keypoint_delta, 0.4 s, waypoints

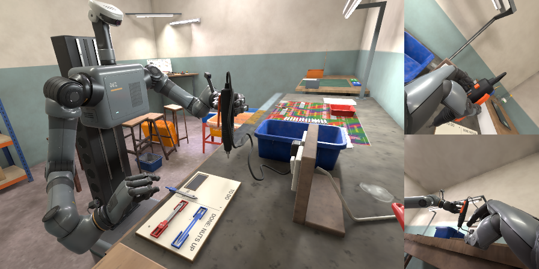R -153 351 502, 83 17 54, 27 -95 -12, 8, tips 17 29 123, 25 63 125, 6 43 74, -13 40 67. L 67 149 595, -30 2 -95, -95 1 30, 40, tips 16 -18 124, 26 -75 124, 6 -75 125, -13 -39 59. Base. Camera 370, -2 37 93, 100 5 0

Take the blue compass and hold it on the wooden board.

R500500500498504501501495500t500500500i500500500m500500500r500500500 L499499500515499496486499505t503481497i499510498m500508498r500499500
